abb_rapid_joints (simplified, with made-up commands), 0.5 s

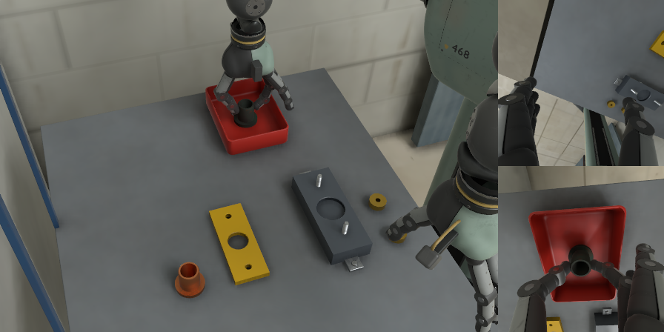R joints 142 55 -134 129 -74 21 -3, 416 -299 46, 1 0 -100, -93 36 -1, 26, tips 0 -23 144, 23 87 142, 0 21 146, -23 80 145. L joints 144 27 -129 98 -75 44 -119, 523 199 183, 0 0 -100, 0 -100 0, 126, tips 0 76 145, 23 -74 147, 0 -74 147, -23 -74 147. Torso joints 603. Base. Camera 958 329 785, -44 -50 -74, -76 65 2
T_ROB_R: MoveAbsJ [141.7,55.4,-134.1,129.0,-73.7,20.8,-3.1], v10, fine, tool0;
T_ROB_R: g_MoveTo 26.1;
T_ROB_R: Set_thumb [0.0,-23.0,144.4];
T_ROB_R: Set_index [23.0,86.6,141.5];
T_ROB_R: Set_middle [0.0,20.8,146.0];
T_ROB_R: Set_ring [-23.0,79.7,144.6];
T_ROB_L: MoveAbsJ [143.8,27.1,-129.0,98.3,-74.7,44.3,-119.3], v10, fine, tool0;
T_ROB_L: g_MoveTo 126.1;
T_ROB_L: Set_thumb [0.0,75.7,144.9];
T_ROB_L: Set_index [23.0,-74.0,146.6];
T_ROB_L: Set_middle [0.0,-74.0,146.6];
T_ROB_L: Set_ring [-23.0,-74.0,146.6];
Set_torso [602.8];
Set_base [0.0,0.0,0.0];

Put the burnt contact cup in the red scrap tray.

T_ROB_R: MoveAbsJ [141.9,54.9,-135.6,129.0,-72.3,20.3,-3.0], v20, fine, tool0;
T_ROB_R: g_MoveTo 27.7;
T_ROB_R: Set_thumb [0.0,-23.9,144.4];
T_ROB_R: Set_index [23.0,86.5,141.6];
T_ROB_R: Set_middle [0.0,21.8,146.0];
T_ROB_R: Set_ring [-23.0,80.3,144.7];
T_ROB_L: MoveAbsJ [143.6,27.1,-129.0,98.3,-74.6,44.2,-119.3], v10, fine, tool0;
Set_torso [604.1];
Set_base [0.1,0.1,0.0];
